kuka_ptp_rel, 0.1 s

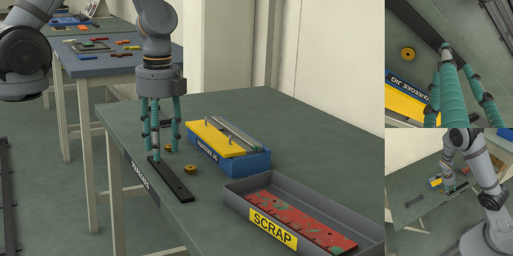R joints 22 -36 30 125 -7 28 98, 501 20 43, 0 0 -100, -100 0 0, 58. Torso joints 779. Base. Camera 181 -938 467, 36 86 -35, 92 -39 0

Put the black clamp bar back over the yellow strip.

PTP_REL {A1 1.11, A2 0.46, A3 0.36, A4 0.64, A5 -0.04, A6 -1.06, A7 -1.00}
